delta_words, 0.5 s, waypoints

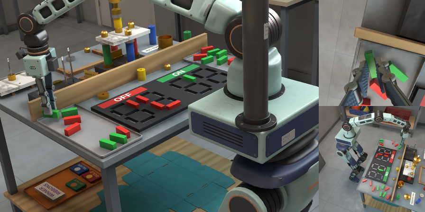R -404 694 1497, 0 100 1, 30 -1 95, 15. Base. Camera 750, -4 43 90, 100 8 0

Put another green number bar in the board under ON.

R right 86 up 30 away 35 cw 5 close 7
